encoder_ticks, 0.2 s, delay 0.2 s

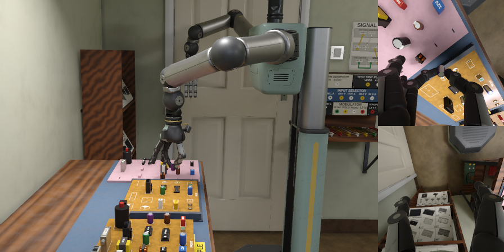R joints -17 119 15 128 -69 18 49, 390 -395 1023, 0 0 -100, 0 100 0, 126, tips 0 -75 145, 23 74 147, 0 74 147, -23 74 147. L joints 85 55 -104 111 -74 -9 101, 457 288 839, 0 0 -100, -73 68 0, 10, tips 0 15 144, 23 -78 145, 0 -13 146, -23 -80 144. Torso joints 745. Base. Camera 410 1599 1237, -1 -98 -19, -100 0 1
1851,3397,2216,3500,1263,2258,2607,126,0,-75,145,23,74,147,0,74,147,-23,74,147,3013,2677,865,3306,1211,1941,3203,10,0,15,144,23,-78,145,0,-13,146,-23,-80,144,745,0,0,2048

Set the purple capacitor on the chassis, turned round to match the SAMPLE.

1850,3398,2216,3500,1263,2257,2608,126,0,-75,145,23,74,147,0,74,147,-23,74,147,2999,2705,883,3235,1217,1955,3505,0,0,4,140,23,-78,145,0,6,138,-23,-80,144,745,0,0,2048
